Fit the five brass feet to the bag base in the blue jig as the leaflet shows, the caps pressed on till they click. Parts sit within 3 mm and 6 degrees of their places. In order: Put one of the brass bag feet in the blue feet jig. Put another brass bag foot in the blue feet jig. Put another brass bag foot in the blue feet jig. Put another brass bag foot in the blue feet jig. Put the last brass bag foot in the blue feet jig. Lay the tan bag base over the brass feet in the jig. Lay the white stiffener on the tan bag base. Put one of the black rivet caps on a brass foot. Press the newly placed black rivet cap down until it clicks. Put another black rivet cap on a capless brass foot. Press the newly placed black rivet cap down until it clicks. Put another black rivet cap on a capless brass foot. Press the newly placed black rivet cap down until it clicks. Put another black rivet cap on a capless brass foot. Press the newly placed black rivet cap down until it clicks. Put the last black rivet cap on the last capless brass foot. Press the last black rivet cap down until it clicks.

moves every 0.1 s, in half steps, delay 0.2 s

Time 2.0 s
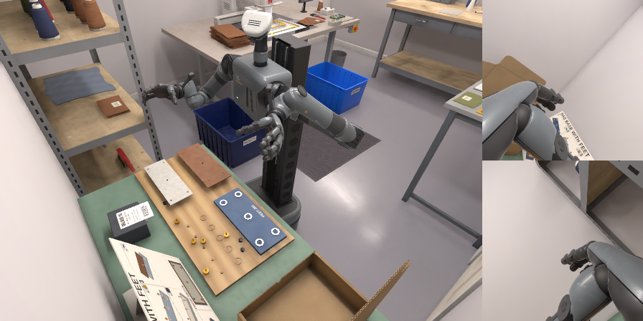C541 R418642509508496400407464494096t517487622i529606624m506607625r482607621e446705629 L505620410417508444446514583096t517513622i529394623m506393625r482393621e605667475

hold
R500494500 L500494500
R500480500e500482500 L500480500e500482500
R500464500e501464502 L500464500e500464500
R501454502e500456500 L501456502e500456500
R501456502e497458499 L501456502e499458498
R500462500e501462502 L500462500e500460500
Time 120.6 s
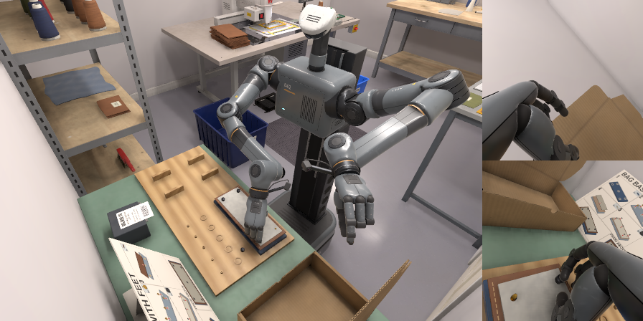C541 R512707391499600497474497404007t517530607i525562607m506544574r487541566e487658501 L558633340500572430501570572029t517485624i526422625m506456575r487460567e639594428

R500526503i500501503
R500524503i500502504
Ri500502505
Ri500503506
R500520503t500498499i500506506
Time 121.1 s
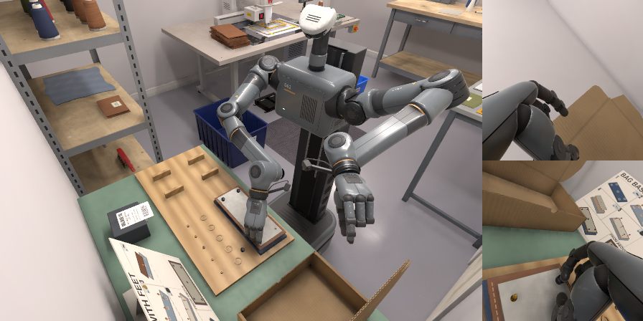C541 R512708391499600496474496404006t517530608i525561606m506544575r487541566e487658501 L558633340500572430501570572029t517485624i526422625m506456575r487460567e639594428

R500504503i501508506
R499484502t500498500
R493464496503494500500i501507505r500500501
R485454490500488500500i500502501
R473470485500478500500i500498497
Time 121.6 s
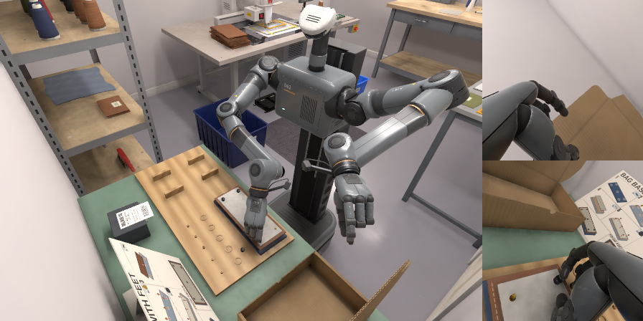C541 R511705391500600497474497403011t517528607i526568612m506544575r487541566e486658501 L558633340500572430501570572029t517485624i526422625m506456575r487460567e639594428

R463492481500470500500i500496496
R459502477500468500500
R459506477500468500500
R462512477500470500500
R465514480499476502500
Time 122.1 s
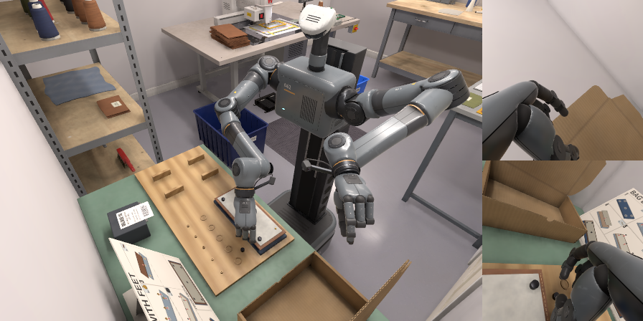C541 R503701386500600497499497400011t517527608i526565609m506544575r487541567e485652500 L558633340500572430501570572029t517485624i526422625m506456575r487460567e639594428

R473522485499486502500
R479528490
R488520495
hold
R499500502
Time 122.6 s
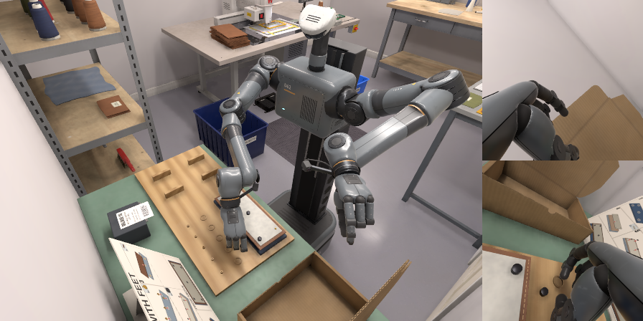C541 R495706381500600497513497401011t517527608i526565609m506544575r487541567e490651496 L558633340500572430501570572029t517485624i526422625m506456575r487460567e639594428

hold
R500502500
R507516498498498499500
R513530498500498497500
R513532498
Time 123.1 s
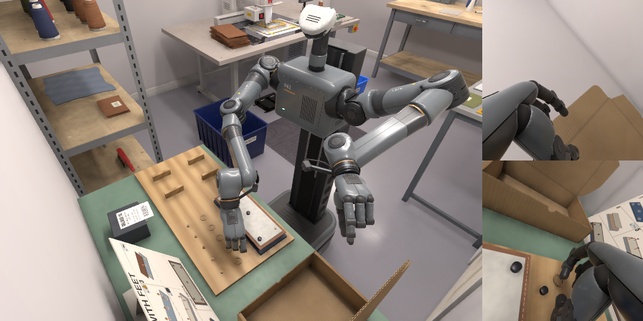C541 R495707381500600497514497401011t517527608i526565609m506544575r487541567e491652495 L558633340500572430501570572029t517485624i526422625m506456575r487460567e639594428

R510524498
R504518498
R503514500
R500514500
R500512500t500501500i500497500
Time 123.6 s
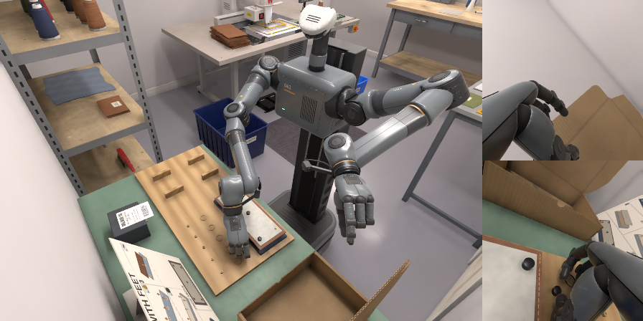C541 R498715381502600497514497401011t517527608i526565609m506544575r487541567e495655494 L558633340500572430501570572029t517485624i526422625m506456575r487460567e639594428

R500508500t500503500i499495500
Rt500503500
R500502500t500503500i499495500
Rt500503500i499495500
R500502500i499495500
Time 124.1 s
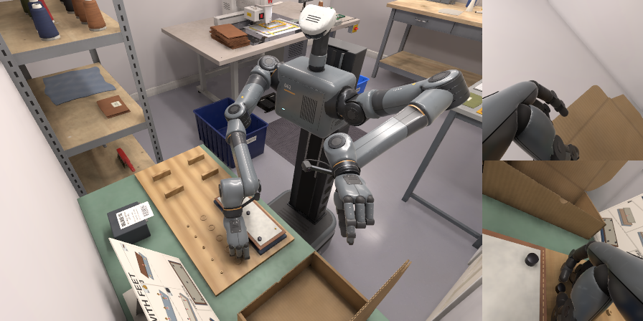C541 R498717381502600497514497401005t517530608i525561609m506544575r487541567e495656494 L558633340500572430501570572029t517485624i526422625m506456575r487460567e639594428

Rt500498500i500499500
Rt501503498i500496497m500500499r500500498
Rt501508496i499492495m500500497r500500497
Rt502511495i499490494r500500497
Rm500500497r500500497
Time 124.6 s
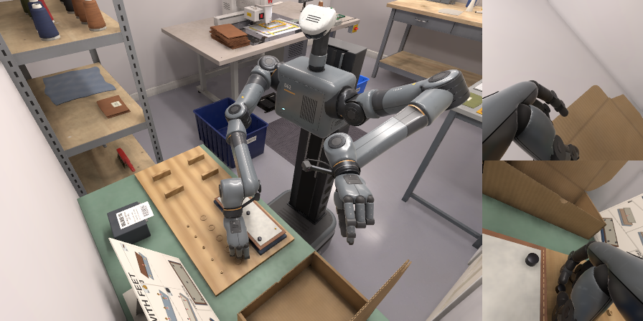C541 R498717381502600497514497401002t517531607i525556608m506544574r487541566e496656494 L558633340500572430501570572029t517485624i526422625m506456575r487460567e639594428

Rt502512495i499489494m500500497r500500497
R500494500m500500497r500500497
R502484501m500500497r500500497e487486502
R500466500m500500497e483480504
R502448501m500500497r500501497
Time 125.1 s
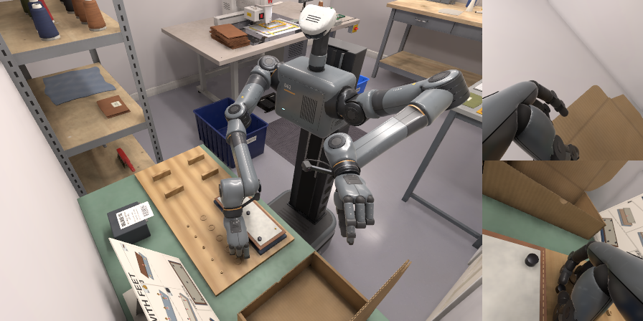C541 R498716381502600497514497401001t516532607i525556609m506544569r487541561e496656494 L558633340500572430501570572029t517485624i526422625m506456575r487460567e639594428

R515434510500504500500
R533432520500512500500m500500497r500501498
R558456534501522498500
R580482548501530498500
R589496553500534500500m500501499r500501499
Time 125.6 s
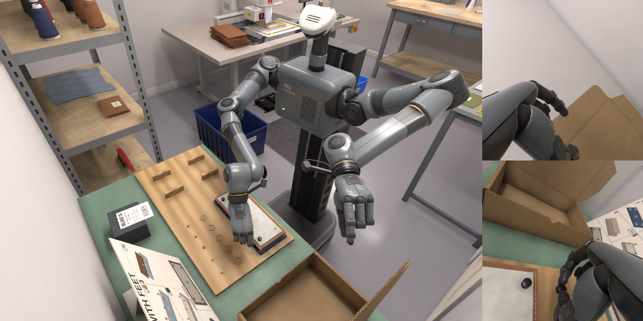C541 R505700385501600497505497400001t516532607i525556609m506544564r487542557e486651499 L558633340500572430501570572029t517485624i526422625m506456575r487460567e639594428

R584498549500532500500e498518509
R568508541503520500500e504512501
R546514527503508500500e506510500
R525512514
R507504504500500500500
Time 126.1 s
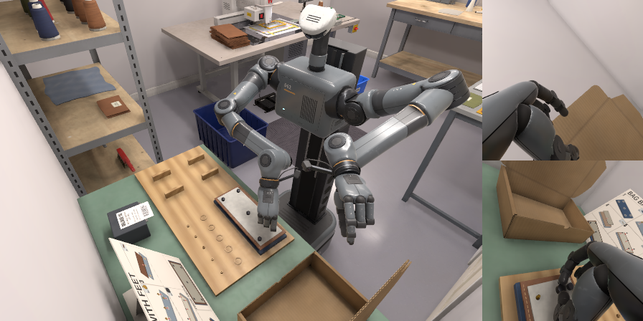C541 R524701397500600497482497402002t516532607i525556609m506545563r486543556e484656501 L558633340500572430501570572029t517485624i526422625m506456575r487460567e639594428

R500502500500500500500
hold
R502502501
R503514500
R506528500502500501500
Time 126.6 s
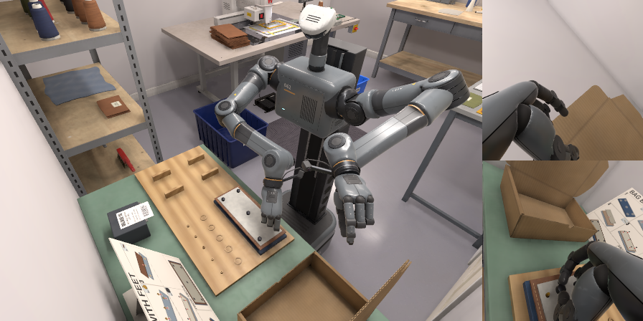C541 R525701397500600497482497402002t516532607i525556609m506545563r486543556e485656501 L558633340500572430501570572029t517485624i526422625m506456575r487460567e639594428

R504526498
R501518498
R500514500
R502512501
hold
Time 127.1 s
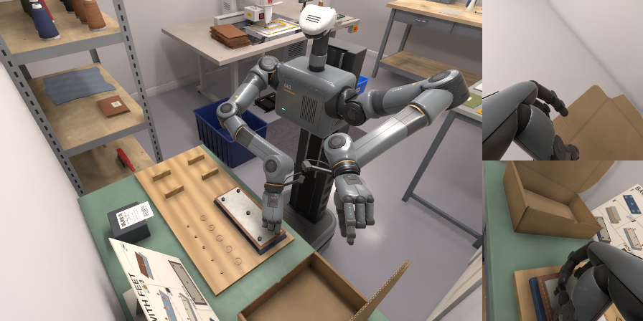C541 R526707397500600498482498402002t516532607i525556609m506545563r486543556e486659501 L558633340500572430501570572029t517485624i526422625m506456575r487460567e639594428

R500502500t504512495i499489493
hold
hold
Rt503509496i499491495
Rt501503499i500497499
